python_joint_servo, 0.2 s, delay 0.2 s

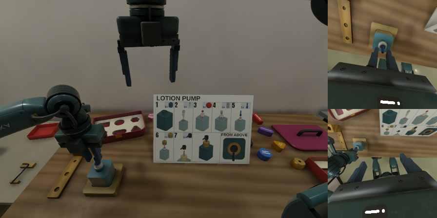R joints 137 21 -105 86 -47 97 -117, 410 -69 397, 0 0 -100, -3 -100 0, 95. L joints 86 39 -82 111 -90 96 -124, 415 129 152, -1 -1 -100, -27 -96 1, 22. Torso joints 346. Base. Head -15 34. Camera 115 -22 512, 80 -21 -57, -26 -97 0
right.servo_j([2.390, 0.369, -1.832, 1.499, -0.824, 1.699, -2.034])
right.gripper.move(0.095)
left.servo_j([1.503, 0.678, -1.425, 1.933, -1.574, 1.676, -2.159])
left.gripper.move(0.022)
torso.move(0.346)
base.move(0.000, 0.000, 0.000)
head.move(-0.260, 0.602)

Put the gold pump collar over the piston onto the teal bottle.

right.servo_j([2.429, 0.624, -1.935, 1.775, -0.880, 1.624, -1.839])
right.gripper.move(0.059)
left.servo_j([1.581, 0.853, -1.393, 2.012, -1.474, 1.726, -2.242])
